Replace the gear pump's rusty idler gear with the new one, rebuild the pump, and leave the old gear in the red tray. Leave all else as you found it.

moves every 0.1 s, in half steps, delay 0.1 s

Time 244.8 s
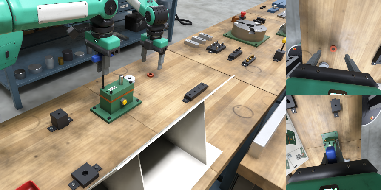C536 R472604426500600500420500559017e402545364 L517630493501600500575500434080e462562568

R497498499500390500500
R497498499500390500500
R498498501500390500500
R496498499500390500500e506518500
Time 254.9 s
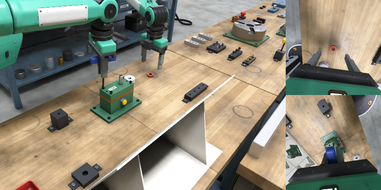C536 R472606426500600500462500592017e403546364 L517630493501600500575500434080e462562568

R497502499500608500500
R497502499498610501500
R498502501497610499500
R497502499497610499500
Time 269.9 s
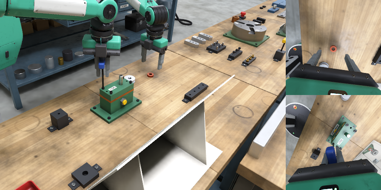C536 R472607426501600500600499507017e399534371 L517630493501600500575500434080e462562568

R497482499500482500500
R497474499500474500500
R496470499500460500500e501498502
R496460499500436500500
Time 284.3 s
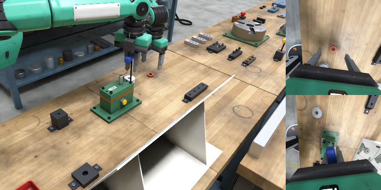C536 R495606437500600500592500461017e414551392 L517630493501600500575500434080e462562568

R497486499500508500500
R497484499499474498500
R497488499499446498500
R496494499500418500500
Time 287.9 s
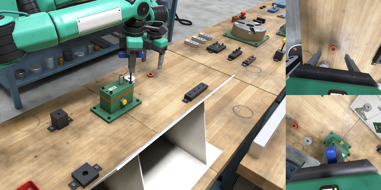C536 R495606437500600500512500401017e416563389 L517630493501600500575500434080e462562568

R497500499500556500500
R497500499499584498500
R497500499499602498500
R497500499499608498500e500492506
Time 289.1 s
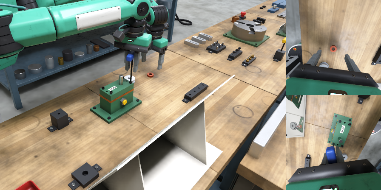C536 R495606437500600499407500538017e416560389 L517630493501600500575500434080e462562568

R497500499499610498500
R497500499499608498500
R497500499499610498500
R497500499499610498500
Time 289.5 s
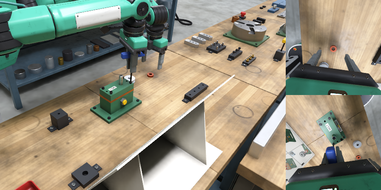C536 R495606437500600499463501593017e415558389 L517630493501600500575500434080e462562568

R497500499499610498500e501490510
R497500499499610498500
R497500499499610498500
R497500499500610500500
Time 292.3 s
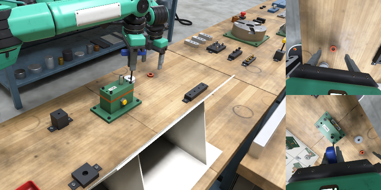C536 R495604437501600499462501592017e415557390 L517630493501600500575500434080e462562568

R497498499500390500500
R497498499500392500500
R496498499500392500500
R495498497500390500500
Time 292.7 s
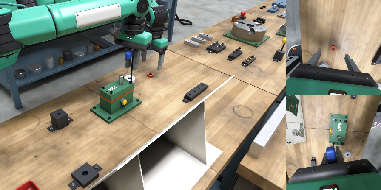C536 R495604437501600499407501536017e416559389 L517630493501600500575500434080e462562568

R497496497501390502500
R497496499501390502500
R498498501500390500500
R496498501500390500500
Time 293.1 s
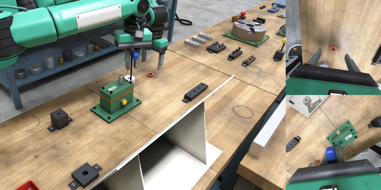C536 R495604437500600500410500457017e416561389 L517630493501600500575500434080e462562568

R496498499500390500500
R496498499500390500500
R497498499500394500500
R497500499500408500500
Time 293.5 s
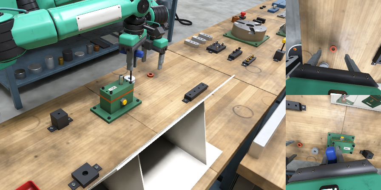C536 R495604437500600500469500405017e416562389 L517630493501600500575500434080e462562568

R496504499500430500500
R496506499500460500500
R497504499500486500500
R497504499
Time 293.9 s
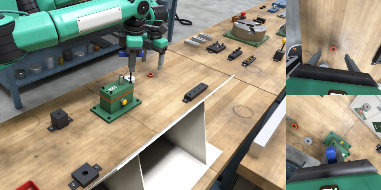C536 R495606437500600500511500401017e416563389 L517630493501600500575500434080e462562568

R496506499
hold
hold
R497500499500526500500
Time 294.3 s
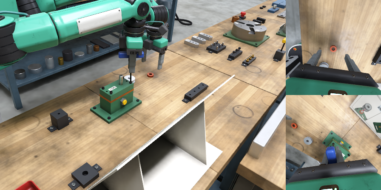C536 R495606437500600500512500401017e417564389 L517630493501600500575500434080e462561568

R497500499499556498500
R497500499499584498500e500492506
R497500499499602498500
R497500499500608500500
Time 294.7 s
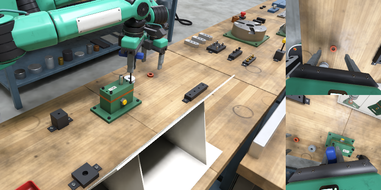C536 R495606437500600500467500406017e416563389 L517630493501600500575500434080e462562568

R497500499500610500500
R497500499499610498500
R497500499499610498500
R497500499499610498500
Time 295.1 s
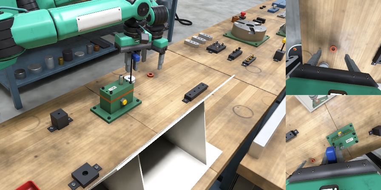C536 R495606437500600499409500459017e416561389 L517630493501600500575500434080e462562568

R497500499499610498500
R497500499499610498500
R497500499499610498500
R497500499499610498500
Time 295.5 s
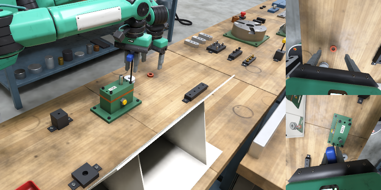C536 R495606437500600499408500538017e416560389 L517630493501600500575500434080e462562568

R497500499499610498500
R497500499499610498500
R497500499499608498500
R497500499499610498500
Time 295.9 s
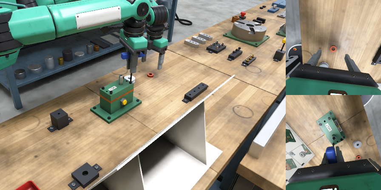C536 R495606437500600499464500593017e415559389 L517630493501600500575500434080e462562568

R497500499499610498500
R497500499499610498500
R497500499499610498500
R497500499500610500500e500490513
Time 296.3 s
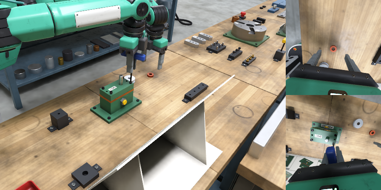C536 R495606437500600500543500590017e415557389 L517630493501600500575500434080e462562568

R497500499500608500500
R497500499497610499500
R497500499497608499500
R497500499500610500500
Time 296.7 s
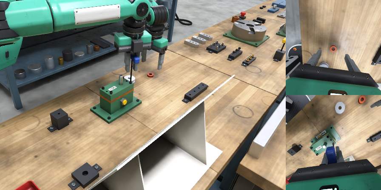C536 R495606437500600499595500531017e414554390 L517630493501600500575500434080e462562568

R497500499500608500500
R497500499500592500500
R497500499497570499500
R497492499499540498500
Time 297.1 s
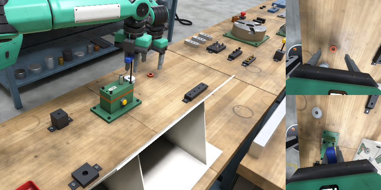C536 R495606437500600500592500461017e414552391 L517630493501600500575500434080e462562568

R497486499500510500500
R497484499500474500500
R496490499500444500500
R496494499500418500500
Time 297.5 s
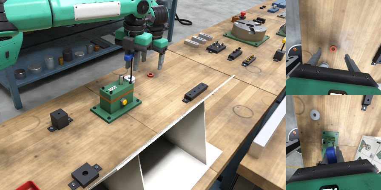C536 R495605437500600499593500463017e414551392 L517630493501600500575500434080e462562568

R496496499500400500500
R497498499500392500500
R497498499500392500500
R496498499500390500500
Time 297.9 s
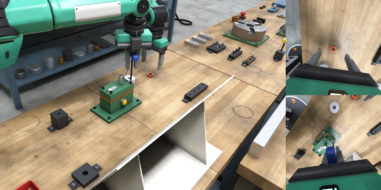C536 R495604437500600499594500535017e414553391 L517630493501600500575500434080e462562568

R496498499502392499500
R495498497502392499500
R496498499500390500500
R497498499499390498500
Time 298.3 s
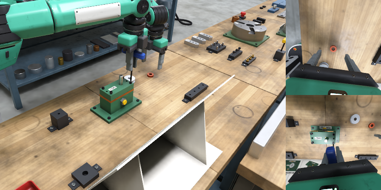C536 R495604437500600500540500592017e415555390 L517630493501600500575500434080e462562568

R498498501500390500500
R496498499500390500500
R496498499500390500500
R497496497500390500500
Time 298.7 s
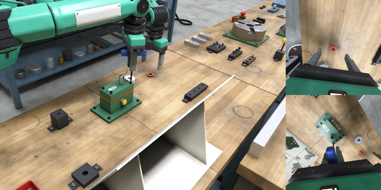C536 R495605437501600499461501592017e415557390 L517630493501600500575500434080e462562568

R497498499500392500500
R496498499500390500500
R496498499500390500500
R497498499500390500500
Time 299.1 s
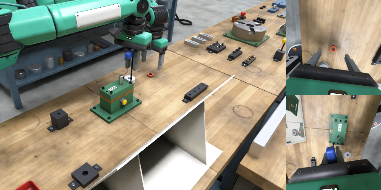C536 R495604437501600499406501535017e416559389 L517630493501600500575500434080e462562568

R497498499501392502500
R496498499501392502500
R496498499500390500500
R497496499500390500500
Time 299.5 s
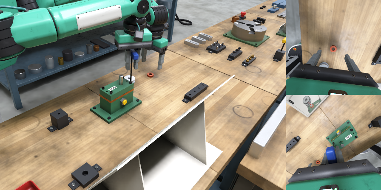C536 R495605437500600500410500457017e416561389 L517630493501600500575500434080e462562568

R497496499500390500500
R496498499500390500500
R496500499500394500500
R497500499500410500500
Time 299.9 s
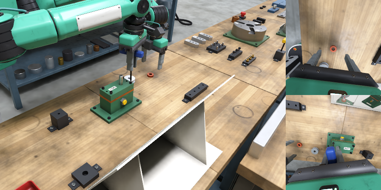C536 R495604437500600499469500405017e416562389 L517630493501600500575500434080e462562568

R498502501500428500500
R496504501500458500500
R496506499
R495506497
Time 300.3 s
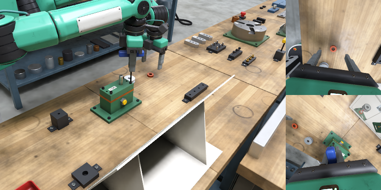C536 R495606437500600499512499401017e416563389 L517630493501600500575500434080e462562568

R496506499
R497502499
R497500499
hold
hold
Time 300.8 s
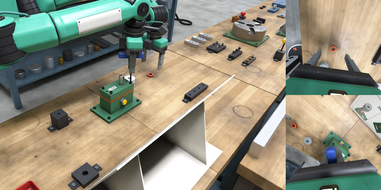C536 R495607437500600500512500401017e417564389 L517630493501600500575500434080e462562568

R497500499500526500500
R497500499499558498500
R497500499499584498500
R497500499499602498500
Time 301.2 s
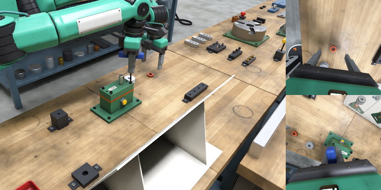C536 R495607437500600499485499401017e417564389 L517630493501600500575500434080e462562568

R497500499500612500500e498492507
R497500499500614500500
R497500499499612498500
R496500499499610498500
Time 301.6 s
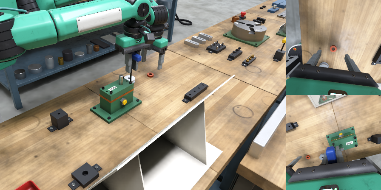C536 R495607437500600500418499443017e416562389 L517630493501600500575500434080e462562568

R497500499499610498500
R497500499499610498500
R497500499499610498500
R497500499499610498500
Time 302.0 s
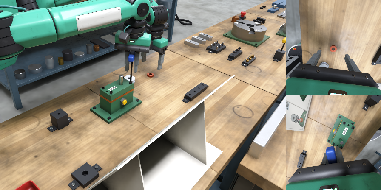C536 R495607437500600499402500521017e416560389 L517630493501600500575500434080e462562568

R497500499499610498500
R497500499499610498500
R497500499499610498500
R497500499499612498500
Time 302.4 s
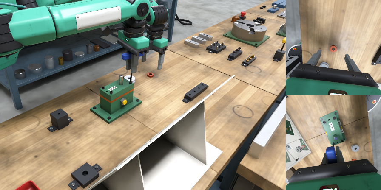C536 R495607437500600499448501586017e416559389 L517630493501600500575500434080e462562568

R497500499499610498500
R497500499499610498500
R497500499499612498500
R497500499499612498500
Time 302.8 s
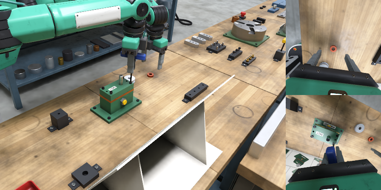C536 R495607437500600499527500596017e415557389 L517630493501600500575500434080e462562568

R497500499500610500500
R497500499500610500500
R497500499500612500500
R497500499497610499500e498488513
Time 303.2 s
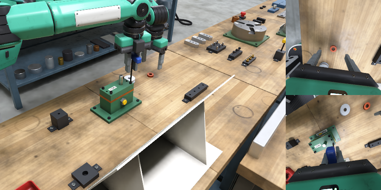C536 R495607437500600500589500546017e415556390 L517630493501600500575500434080e462562568

R497500499497594499500
R497500499500574500500
R497500499500542500500
R497500499500516500500
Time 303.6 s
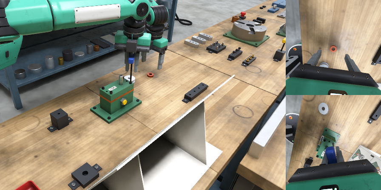C536 R495607437500600499599500487017e414553391 L517630493501600500575500434080e462561568

hold
R497500497502504499500
hold
hold
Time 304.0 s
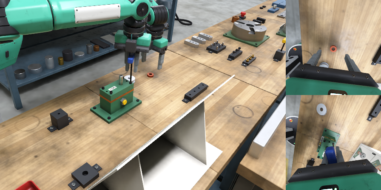C536 R495607437500600499599500485017e414553391 L517630493501600500575500434080e462561568

R497500497500488500500
R497498497500476500500
R497492499500476500500
R497482499500482500500
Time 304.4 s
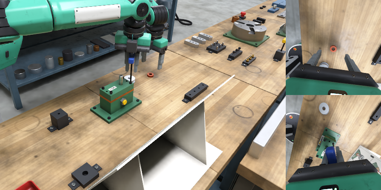C536 R495607437500600499600500495017e414553391 L517630493501600500575500434080e462561568

R497474499499476498500
R496468499499460498500
R496456499500434500500
R496450499500412500500
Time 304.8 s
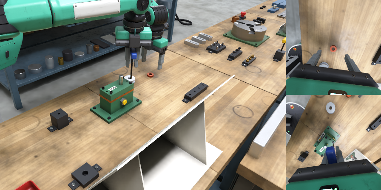C536 R495601437500600499598500519017e414552392 L517630493501600500575500434080e462561568

R494462502500400500500
R492478502500396500500
R490492503500394500500
R489498504500392500500
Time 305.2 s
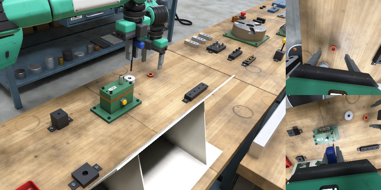C536 R495595438501600499559501580017e414550393 L517630493501600500575500434080e462561568

R489500506500394500500
R489500506500394500500
R489500506500394500500
R489498506501394502500
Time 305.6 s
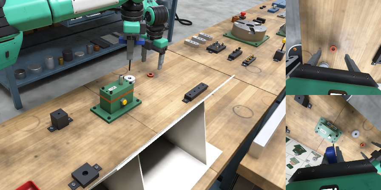C536 R493595439501600499485501599017e414552391 L517630493501600500575500434080e462561568

R489500506501392502500
R489500506500392500500
R489500506502394499500
R489500506500394500500
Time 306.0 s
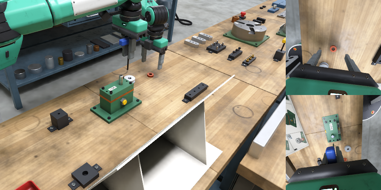C536 R492595440501600499419501559017e414554390 L517630493501600500575500434080e462561568

R491500505500392500500
R489498506500392500500
R489500504500394500500
R489500504500394500500
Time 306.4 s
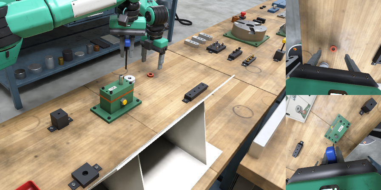C536 R490596442501600499401501484017e415555389 L517630493501600500575500434080e462561568

R489500506501392502500
R491498505501394502500
R491498505500398500500
R491500505500406500500
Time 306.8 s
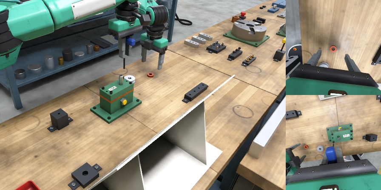C536 R489596443500600500441500419017e415557388 L517630493501600500575500434080e462561568

R490500503500426500500
R492500502500450500500
R494498500500474500500
hold
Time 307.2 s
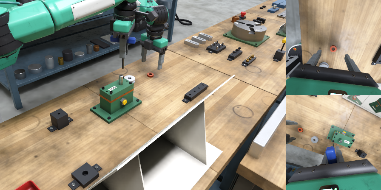C536 R488597444500600500486500401017e415558388 L517630493501600500575500434080e462561568

hold
hold
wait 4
R497504499499488498500
R497510499499476498500
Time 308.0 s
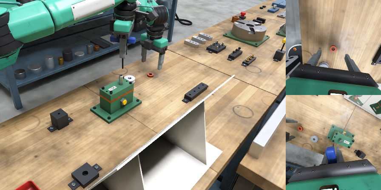C536 R488597444500600500488500401017e415559388 L517630493501600500575500434080e462561568

R497518499500464500500
R498524501500456500500
R496526501500462500500
R496526499500474500500
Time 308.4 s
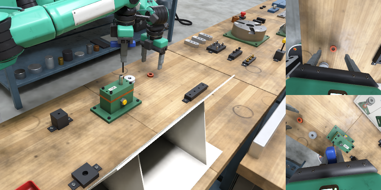C536 R488601444501600499515499401017e416561387 L517630493501600500575500434080e462561568

R496522499500488500500
R497516499
R497508499
hold
